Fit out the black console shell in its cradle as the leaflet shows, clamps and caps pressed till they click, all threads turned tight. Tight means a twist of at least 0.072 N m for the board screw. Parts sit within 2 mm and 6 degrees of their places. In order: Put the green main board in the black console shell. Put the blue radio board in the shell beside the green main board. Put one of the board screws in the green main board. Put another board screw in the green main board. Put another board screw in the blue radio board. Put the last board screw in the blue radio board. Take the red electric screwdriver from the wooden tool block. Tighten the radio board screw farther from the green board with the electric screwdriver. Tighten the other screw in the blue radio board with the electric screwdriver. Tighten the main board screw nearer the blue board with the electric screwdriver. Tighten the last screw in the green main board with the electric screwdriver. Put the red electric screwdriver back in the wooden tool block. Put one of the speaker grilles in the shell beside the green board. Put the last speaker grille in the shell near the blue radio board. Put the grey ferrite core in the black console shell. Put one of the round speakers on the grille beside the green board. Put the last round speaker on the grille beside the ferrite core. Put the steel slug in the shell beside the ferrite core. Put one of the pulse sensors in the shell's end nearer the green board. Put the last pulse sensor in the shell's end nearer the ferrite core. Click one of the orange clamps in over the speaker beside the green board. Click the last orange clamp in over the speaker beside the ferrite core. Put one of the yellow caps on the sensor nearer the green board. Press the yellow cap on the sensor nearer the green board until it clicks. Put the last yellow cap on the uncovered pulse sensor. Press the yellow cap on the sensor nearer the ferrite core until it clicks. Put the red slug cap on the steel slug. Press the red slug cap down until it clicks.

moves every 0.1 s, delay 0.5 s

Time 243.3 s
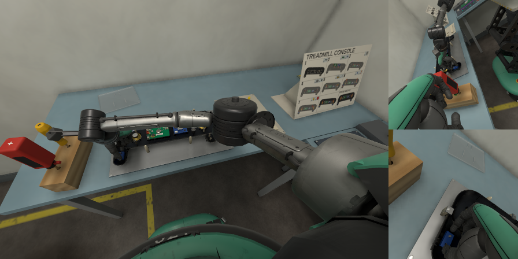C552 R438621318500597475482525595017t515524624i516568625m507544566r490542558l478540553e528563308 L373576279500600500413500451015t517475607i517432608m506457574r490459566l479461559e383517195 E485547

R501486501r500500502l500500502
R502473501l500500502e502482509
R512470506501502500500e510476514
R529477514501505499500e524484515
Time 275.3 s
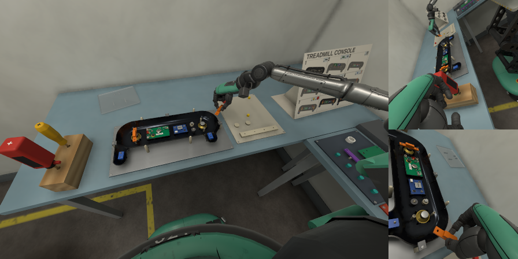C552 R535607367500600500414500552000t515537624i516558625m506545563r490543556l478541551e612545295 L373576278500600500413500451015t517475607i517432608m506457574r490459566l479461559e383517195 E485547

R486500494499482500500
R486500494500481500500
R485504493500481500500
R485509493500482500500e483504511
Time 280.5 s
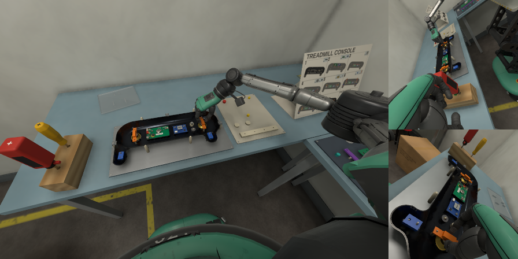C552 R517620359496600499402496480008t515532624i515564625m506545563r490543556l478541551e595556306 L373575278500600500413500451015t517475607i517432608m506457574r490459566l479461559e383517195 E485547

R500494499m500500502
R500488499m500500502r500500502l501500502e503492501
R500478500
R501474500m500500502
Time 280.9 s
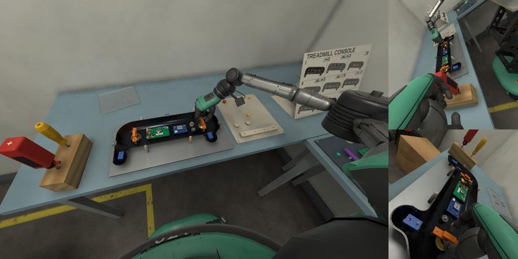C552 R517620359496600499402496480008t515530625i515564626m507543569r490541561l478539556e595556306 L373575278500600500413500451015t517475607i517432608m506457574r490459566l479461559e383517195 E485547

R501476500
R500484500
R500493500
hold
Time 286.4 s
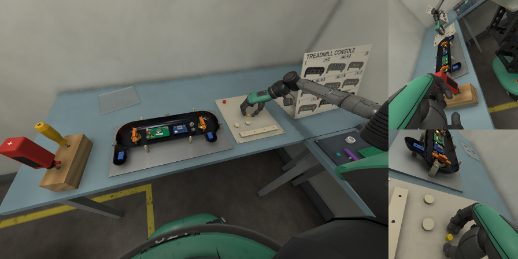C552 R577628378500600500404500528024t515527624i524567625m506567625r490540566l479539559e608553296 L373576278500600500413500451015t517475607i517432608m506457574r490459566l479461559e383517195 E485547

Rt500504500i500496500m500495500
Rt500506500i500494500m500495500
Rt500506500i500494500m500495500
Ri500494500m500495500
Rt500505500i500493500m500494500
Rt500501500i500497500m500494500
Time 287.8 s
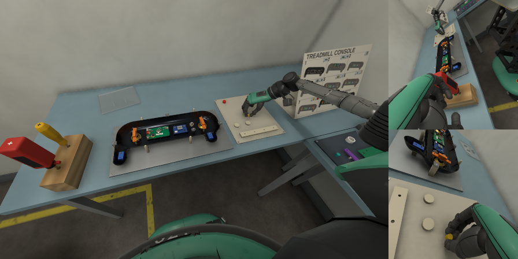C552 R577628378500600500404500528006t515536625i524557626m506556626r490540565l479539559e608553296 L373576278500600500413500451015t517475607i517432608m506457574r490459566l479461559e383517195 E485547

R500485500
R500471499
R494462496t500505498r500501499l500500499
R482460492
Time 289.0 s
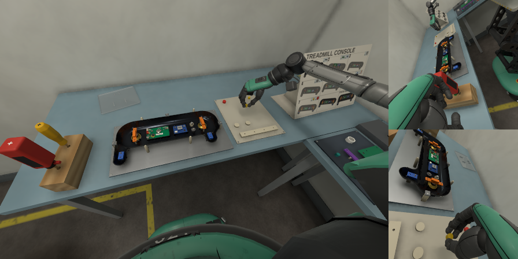C552 R564607372500600500404500528005t515536624i524558626m506556625r490541560l478540554e615545291 L373576278500600500413500451015t517475607i517432608m506457574r490459566l479461559e383517195 E485547

R449499478e488502513
R449500478e486500515
R450499478
R450499478
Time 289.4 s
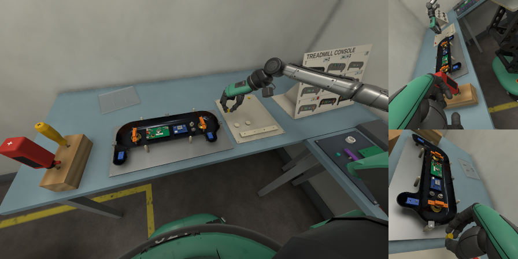C552 R542607363500600500404500528005t515537624i524558626m506556625r490541559l478540554e614546292 L373576278500600500413500451015t517475607i517432608m506457574r490459566l479461559e383517195 E485547

R450499478
R450500478
R450500478500501501500
R449499478e466506518
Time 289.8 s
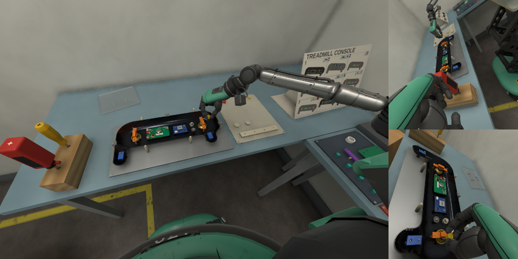C552 R520607354500600500404500528005t515537624i524558626m506556625r490541559l479540553e608547298 L373576278500600500413500451015t517475607i517432608m506457574r490459566l479461559e383517195 E485547

R449499478i499495498e463504518
R450499478500500500500
R450500478
R450499478
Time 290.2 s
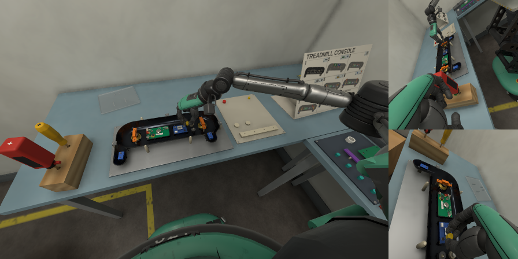C552 R495607343500600500404500528005t515537624i524558626m506556625r490541559l479540553e594551308 L373576278500600500413500451015t517475607i517432608m506457574r490459566l479461559e383517195 E485547

R450499478
R450499478500500501500e453503505
R450501478e453502501
R452504479e453504497
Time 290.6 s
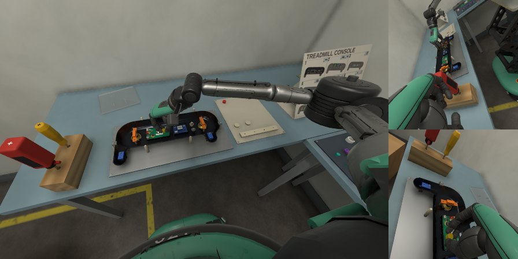C552 R475607335500600499404500528005t515537624i524557626m506556625r490541559l479540553e582552314 L373576278500600500413500451015t517475607i517432608m506457574r490459566l479461559e383517195 E485547

R463510484
R481519492
R495519498
R501510500
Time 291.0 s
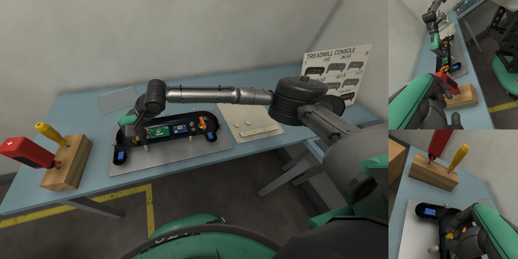C552 R453607325500600499404500528005t515537624i524557625m506556625r490541559l479540553e561555317 L373576278500600500413500451015t517475607i517432608m506457574r490459566l479461559e383517195 E485547

hold
hold
hold
R500504500
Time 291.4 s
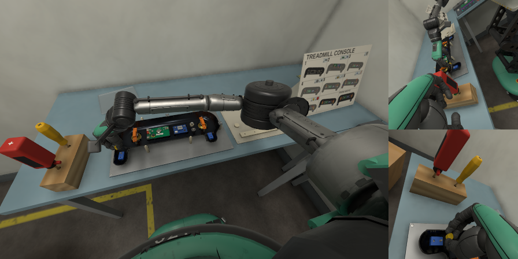C551 R438612319500600499404500528005t515537624i524557625m506556625r490541559l479540553e546558316 L373576279500600500413500451015t517475607i517432608m506457574r490459566l479461559e383517195 E485547

R501508500501500499500
R501508500
R500505500500500499500
R500505500
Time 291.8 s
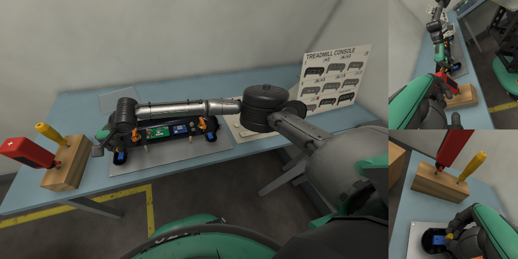C552 R437614319499600499404499528005t515537624i524557625m506556625r490541559l479540553e546559315 L373576279500600500413500451015t517475607i517432608m506457574r490459566l479461559e383517195 E485547

R500504500
R500502500
hold
hold
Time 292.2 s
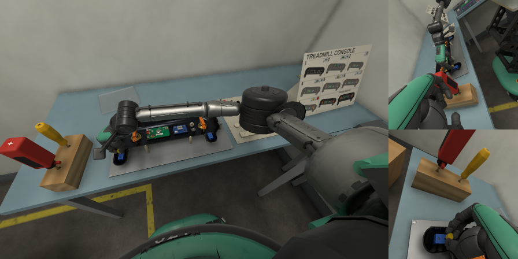C552 R438617319500600500404500528005t515537624i524557625m506556625r490541559l479540553e545560315 L373576279500600500413500451015t517475607i517432608m506457574r490459566l479461559e383517195 E485547

R500500500t500504499i499497499
Rt500501500i500499500m500499500
Rt500499500i500501500m500501500
Rt500499500i500501500m500502500
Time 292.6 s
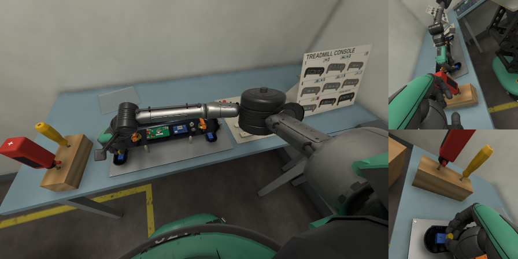C552 R437619319501600499404501528005t515536624i524557625m506556625r490541559l479540553e545561314 L373576279500600500413500451015t517475607i517432608m506457574r490459566l479461559e383517195 E485547

Rt500498500i500502500m500503500
Rt500498500i500503500m500503500
Rt500496500i500505500m500505500r500500501l500500501
Rr500500502l500499503
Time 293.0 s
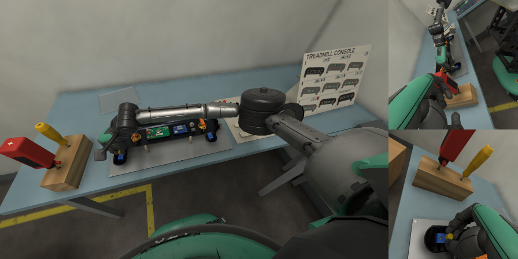C552 R437619319501600499404501528006t515535625i524558626m506556625r490541559l479540553e545561314 L373576279500600500413500451015t517475607i517432608m506457574r490459566l479461559e383517195 E485547

Rm500503500l500499504
Rm500502500r500500502l500499504
Rr500500502
R500498500
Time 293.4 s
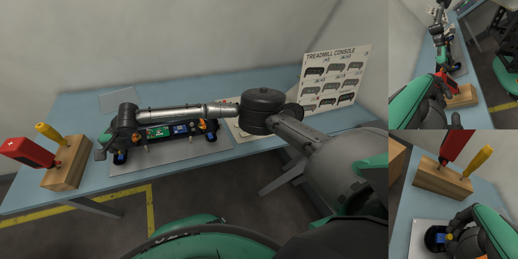C552 R437619319501600499404501528011t515533625i524560626m506559625r490541559l479540553e545561314 L373576279500600500413500451015t517475607i517432608m506457574r490459566l479461559e383517195 E485547

R500497500r500500502l500500501
R501495500r500500502
R501494500
R500493500r500500502l501500501
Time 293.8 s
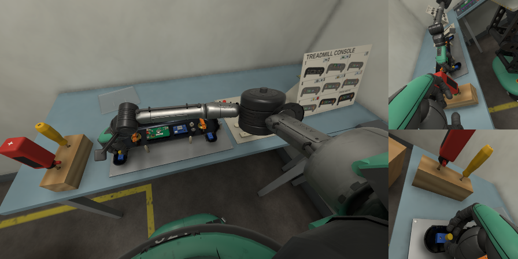C552 R437619319501600499404501528018t515530625i524563626m506563625r490541562l478539558e545561314 L373576279500600500413500451015t517475607i517432608m506457574r490459566l479461559e383517195 E485547

R500493499501500501500r500499501
Rr500499501
hold
hold
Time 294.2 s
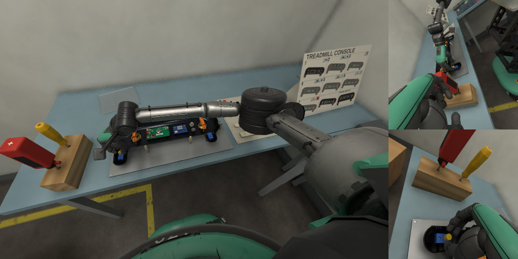C552 R438617319501600499404501528018t515530625i524564626m506563625r490541564l478539559e545561315 L373576279500600500413500451015t517475607i517432608m506457574r490459566l479461559e383517195 E485547

R500499500t500506500i500494500m500495500
hold
Ri500494500m500495500
Rt500505500i500493500m500495500
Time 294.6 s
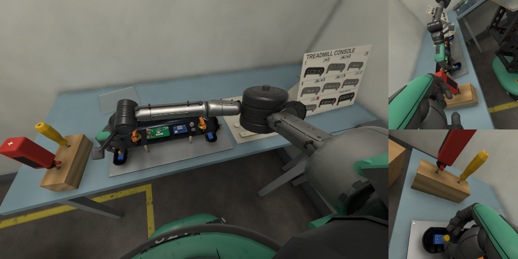C552 R438615318500600500404500528018t515530625i524564626m506563625r490540566l479539560e546560315 L373576279500600500413500451015t517475607i517432608m506457574r490459566l479461559e383517195 E485547

Rt500505500i500494500m500495500
Rt500505500i500494499m500495500
Rt500505500m500495500
Rt500504499i499497499m500499499
Rt501508497i499495499m500497498r500500499l500500498
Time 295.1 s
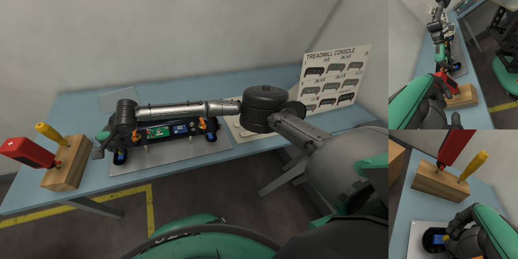C552 R438615318500600500404500528007t515536625i524558626m506558625r490540566l479539560e546560315 L373576279500600500413500451015t517475607i517432608m506457574r490459566l479461559e383517195 E485547

Rt501513495i498493498m500495497r500500497l500500497
R500501500t501504499i499497499m500498500l501500497
R500503500m500499500r500500497l501500497
R500505500t501503499r500500497
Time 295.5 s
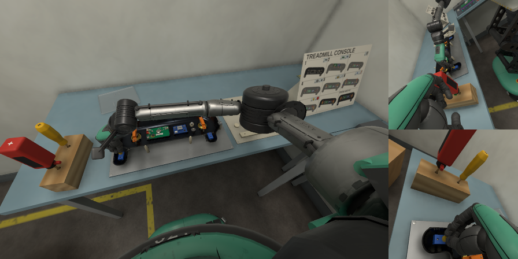C552 R438615318500600500404500528000t515541625i524551625m506552625r490540566l479539560e546560315 L373576279500600500413500451015t517475607i517432608m506457574r490459566l479461559e383517195 E485547

R500506500l500501498
R500506500r499501499
R500508500t501506498i499497499m500499500
R500511500t501512496i499494498m499497499r499501499
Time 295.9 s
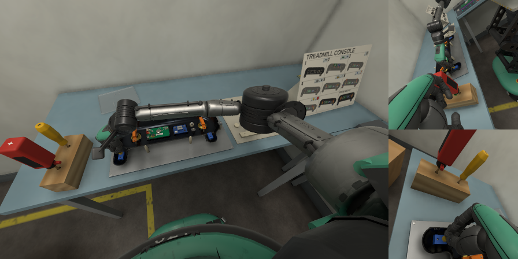C552 R438616318500600500404500528000t515542624i524550625m506552625r491540563l479539557e546560315 L373576279500600500413500451015t517475607i517432608m506457574r490459566l479461559e383517195 E485547

R500514500t502515494i498493497m499496498r500501498l500501498
R500515500r500501497
hold
Rr500501498l500501498
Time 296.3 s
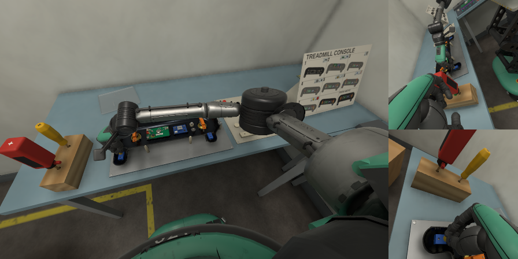C551 R437617319499600501404499528000t515542624i523550625m506551624r490540561l479540555e545561315 L373576279500600500413500451015t517475607i517432608m506457574r490459566l479461559e383517195 E485547

hold
R501512501e500501500
R501507500r500501499e501499501
R501502500
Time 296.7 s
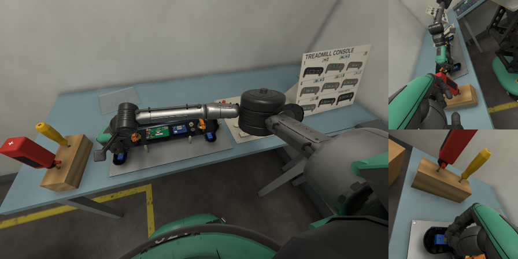C551 R436618319499600501404498528000t514542624i523549625m505550623r490541558l479541553e544562315 L373576279500600500413500451015t517475607i517432608m506457574r490459566l479461559e382517196 E485547

R501497500
R501493501
R501489500
R501488500t502513495
R500490500
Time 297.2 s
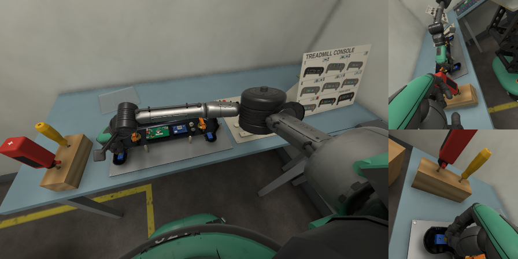C551 R437617319499600501404499528000t514543624i523549625m505550623r490542557l478542551e545560315 L373576279500600500413500451015t517475607i517432608m506457574r490459566l479461559e383517195 E485547

R500494500
R500497500
hold
Rt502509497i499495498m500497499r499501498l500501499
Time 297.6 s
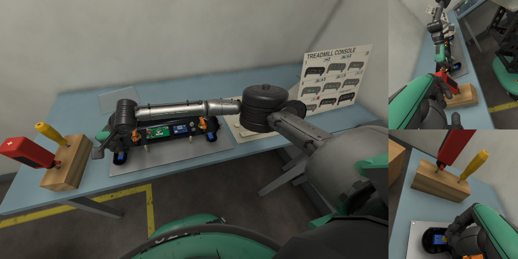C552 R438615318500600500404500528000t514544623i523550625m505551624r490543556l478542551e546559315 L373575278500600500413500451015t517475607i517432608m506457574r490459566l479461559e383517195 E485547

Rt501502500i500499500m501500501r499501499l500500499
R504495502500502500500t501500500i501501500m500502501r499500500l501500500
R512487507500504500500t500494500i501507501m500507501r500499502l501498503
R524486515500507500500t500487500i501512501m500513501r501496506l501499505
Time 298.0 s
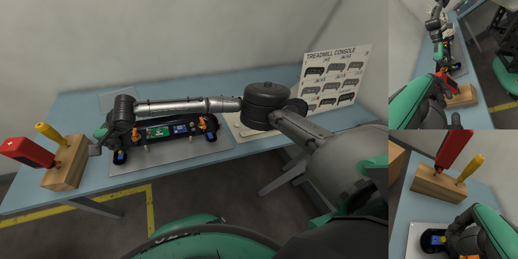C552 R438612319500600500404500528000t514544623i523550625m505551624r490543556l478542551e546558316 L373576278500600500413500451015t517475607i517432608m506457574r490459566l479461559e383517195 E485547

R537493523499511500500t500485500i501513500m501513500r501497509l501498508e534494504
R544499528499513500500i499510500e540496502
R546501529500513500500i499506499e541497499
R546501528500513499500r500500502
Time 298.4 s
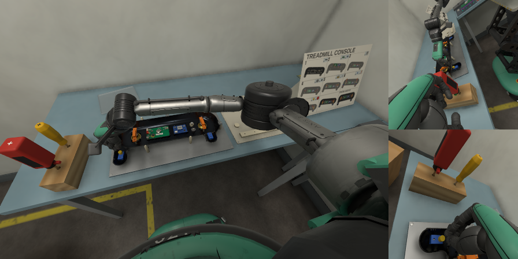C552 R439610319500600500405500530000t515543624i524551625m506552625r489543556l478542551e547558316 L373576278500600500413500451015t517475607i517432608m506457574r490459566l479461559e383517195 E485547

R545500528500514499500l500499501
R545500529500514500500
R545500529499513500500
R545501529499513499500e532493491
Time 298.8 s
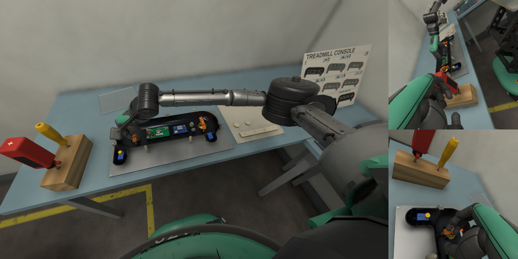C552 R455607329499600500411499545022t514528624i524565626m507566625r490540565l479540559e560556317 L373576278500600500413500451015t517475607i517432608m506457574r490459566l479461559e383517195 E485547

R545500528500514499500e530493490
R545500528500514500500e528494489
R545500528500513500500e526494488
R545500529500513499500e523494488
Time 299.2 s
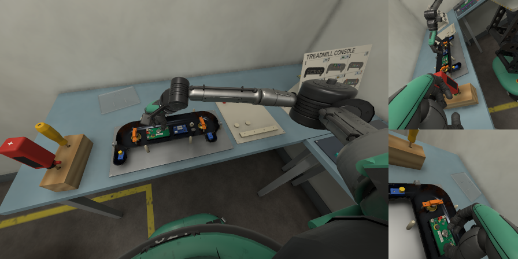C552 R478608343499600500424499565024t515527624i524566625m507566625r490540566l479539560e581555314 L373576279500600500413500451015t517475607i517432608m506457574r490459566l479461559e383517195 E485547

R545500529500514499500e521494488
R545501528500514500500e518495489
R545500528500513500500e517495489
R545500529500513500500e514495490
